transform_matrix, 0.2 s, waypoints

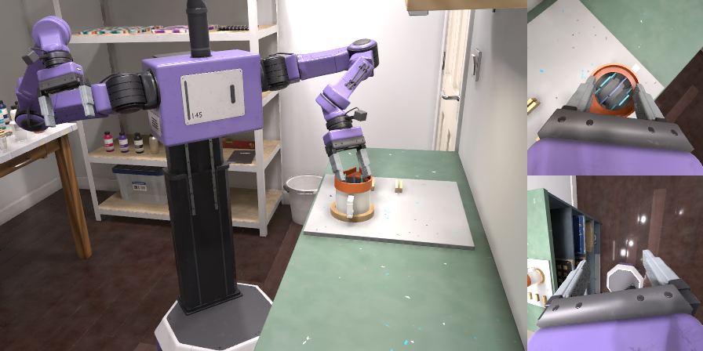R 239 -421 314, 43 -3 -90, -50 -84 -21, 94. L 543 206 121, 56 -8 -83, -13 -99 0, 67. Base. Camera 1441 -513 584, -83 42 -37, 47 88 -4
right matrix: 0.750 -0.501 0.432 0.239 -0.544 -0.838 -0.027 -0.421 0.376 -0.215 -0.901 0.314; gripper: 0.094
left matrix: 0.820 -0.130 0.557 0.543 -0.106 -0.991 -0.076 0.206 0.562 0.003 -0.827 0.121; gripper: 0.067
base: 0.000 0.000 0.000

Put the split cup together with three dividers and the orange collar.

right matrix: 0.751 -0.501 0.431 0.241 -0.544 -0.839 -0.028 -0.421 0.375 -0.214 -0.902 0.313
left matrix: 0.825 -0.130 0.550 0.544 -0.105 -0.991 -0.077 0.206 0.555 0.006 -0.832 0.107; gripper: 0.069
